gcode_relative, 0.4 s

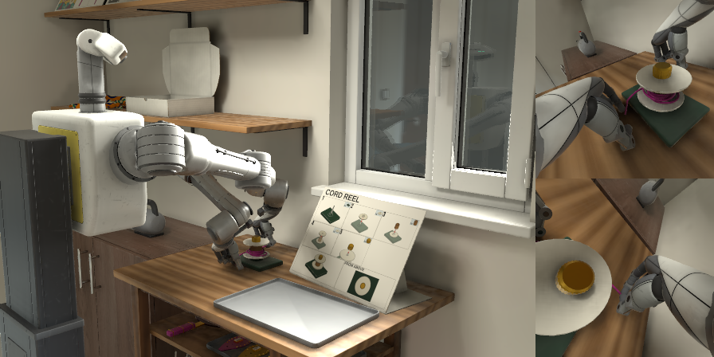R 756 115 33, 23 -16 -96, 4 99 -15, 0, tips 19 47 123, 21 58 125, 7 48 68, -11 47 60. L 578 80 11, 42 -8 -90, -26 -97 -4, 16, tips 16 -28 122, 17 -73 123, 7 -47 80, -11 -43 72. Base. Camera -669 -1404 673, 67 72 -19, 73 -68 -1

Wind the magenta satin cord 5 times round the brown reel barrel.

T1 G91 G1 X0.0 Y-0.1 Z0.0
T2 G91 G1 X4.4 Y3.4 Z0.5 A-0.5 B-2.4 C9.9 S11.3
T2 M100 (thumb) 0.4 -2.4 -0.2
T2 M100 (index) 0.1 1.7 0.1
T2 M100 (middle) 0.1 0.3 1.1
T2 M100 (ring) 0.1 0.1 0.4
